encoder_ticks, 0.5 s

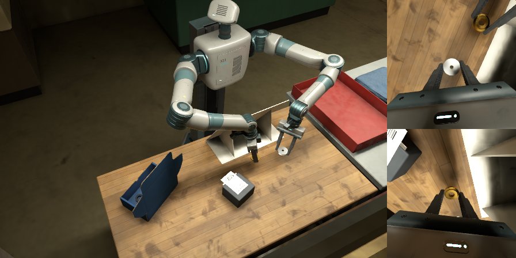R joints 102 38 -117 117 -97 55 25, 565 -125 77, 15 21 -97, -83 56 0, 47. L joints 92 26 -102 103 85 -64 13, 610 24 77, 11 -23 -97, -90 -43 0, 53. Torso joints 676. Base. Camera 1241 -858 1348, -59 32 -74, 50 86 -3
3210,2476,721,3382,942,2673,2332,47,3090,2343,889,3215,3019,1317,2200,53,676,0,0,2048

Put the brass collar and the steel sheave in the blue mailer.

3247,2481,750,3357,1016,2705,2279,37,3116,2357,911,3186,3067,1291,2146,42,677,0,0,2048
